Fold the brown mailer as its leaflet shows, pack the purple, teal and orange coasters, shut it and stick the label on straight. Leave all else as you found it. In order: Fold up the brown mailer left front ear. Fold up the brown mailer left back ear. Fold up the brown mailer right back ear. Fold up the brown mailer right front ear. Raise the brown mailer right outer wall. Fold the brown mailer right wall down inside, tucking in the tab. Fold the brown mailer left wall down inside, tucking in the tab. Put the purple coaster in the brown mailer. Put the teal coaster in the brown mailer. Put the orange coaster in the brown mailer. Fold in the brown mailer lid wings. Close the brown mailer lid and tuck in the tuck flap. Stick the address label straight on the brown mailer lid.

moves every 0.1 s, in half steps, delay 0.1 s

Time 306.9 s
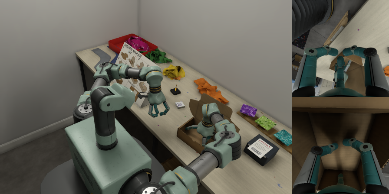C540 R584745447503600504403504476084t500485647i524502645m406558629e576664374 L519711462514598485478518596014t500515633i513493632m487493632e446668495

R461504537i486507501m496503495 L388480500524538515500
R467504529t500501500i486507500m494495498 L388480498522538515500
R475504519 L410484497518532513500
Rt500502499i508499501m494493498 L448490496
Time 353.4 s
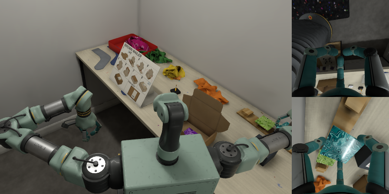C540 R698718450501600500413501451093t500451646i550527647m450527647e655664391 L438707419500600500414500552014t500515633i513493632m487493632e379660377

R405422465500496502500
R391438456
R383446454
R380450452498498502500
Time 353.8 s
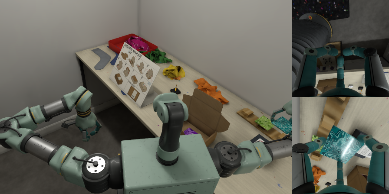C540 R682705444501600501414501449093t500451646i550527647m450527647e659663378 L438707419500600500414500552014t500515633i513493632m487493632e379660377

R380452452
R380452452498496502500
R380452452
R377452454
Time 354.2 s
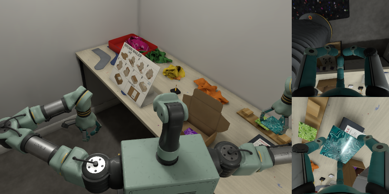C540 R662697436501600501415501448093t500451646i550527647m450527647e661664369 L438707419500600500414500552014t500515633i513493632m487493632e379660377

R377454454500498502500
R375460458498496502500
R373466462
R369474470498494504500t500507500i479494499m521494499
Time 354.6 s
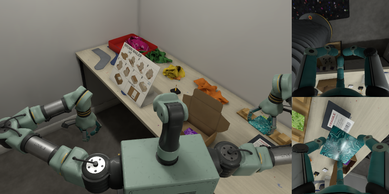C540 R641690429502600501415502447093t500451646i550527647m450527647e661663368 L438707419500600500414500552014t500515633i513493632m487493632e379660377

R367482473498494504500
R365488477498494502500
R363490481498494502500
R362494487500494502500i479494498e469472597
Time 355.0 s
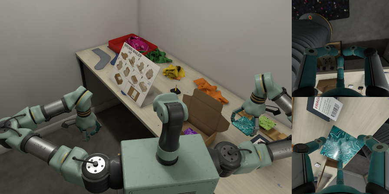C540 R621687425501600501417501445093t500451647i550527647m450527647e660661376 L438707419500600500414500552014t500515633i513493632m487493632e379660377

R362500495500492502500e462472607
R365512513500492502500e450474616
R371522534500492502500e438492628
R382536556500492500500e430504626
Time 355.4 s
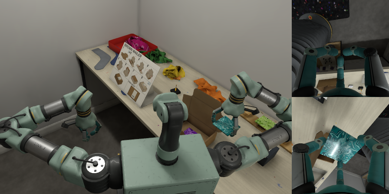C540 R598687424502600502419503442093t500451647i550528647m450528647e654656394 L438707419500600500414500552014t500515633i513493632m487493632e379659377

R395546572502492498500
R407552581502492498500m521494498
R413554585504492498500
R421562583504492496500
